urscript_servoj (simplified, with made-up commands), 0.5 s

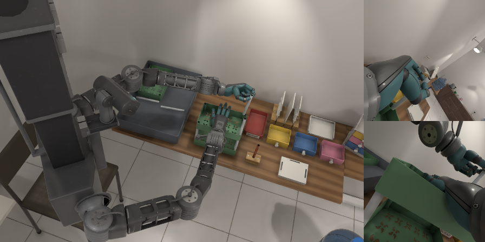R joints 84 9 -97 59 84 -11 6, 719 138 112, 34 40 -85, 55 65 53, 30, tips 55 104 75, 27 143 97, 5 154 102, -17 144 98. L joints 95 25 -107 52 50 10 140, 843 93 304, 34 -94 -6, -94 -34 -1, 0, tips 18 -35 106, 19 -55 108, 6 -45 63, -10 -43 56. Torso joints 211. Base. Camera 61 -747 1500, 28 55 -79, 92 -38 6
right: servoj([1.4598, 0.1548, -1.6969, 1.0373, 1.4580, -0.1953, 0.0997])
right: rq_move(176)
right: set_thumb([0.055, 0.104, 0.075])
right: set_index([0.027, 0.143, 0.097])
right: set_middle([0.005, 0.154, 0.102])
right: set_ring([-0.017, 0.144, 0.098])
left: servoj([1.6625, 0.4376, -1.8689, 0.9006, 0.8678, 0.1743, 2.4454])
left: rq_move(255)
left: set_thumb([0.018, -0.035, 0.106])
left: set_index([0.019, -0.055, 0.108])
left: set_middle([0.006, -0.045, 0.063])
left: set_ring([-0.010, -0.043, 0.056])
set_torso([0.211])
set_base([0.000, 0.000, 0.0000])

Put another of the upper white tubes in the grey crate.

right: servoj([1.4250, 0.1649, -1.7138, 1.0517, 1.4132, -0.1627, 0.1383])
right: rq_move(218)
right: set_index([0.027, 0.134, 0.106])
right: set_middle([0.004, 0.153, 0.103])
right: set_ring([-0.018, 0.140, 0.104])
left: servoj([1.6990, 0.4517, -1.8899, 0.9342, 0.8697, 0.1548, 2.4690])
left: set_thumb([0.021, -0.051, 0.098])
left: set_index([0.022, -0.041, 0.099])
left: set_middle([0.006, -0.044, 0.064])
left: set_ring([-0.010, -0.042, 0.056])
set_torso([0.209])
set_base([0.000, 0.000, -0.0002])
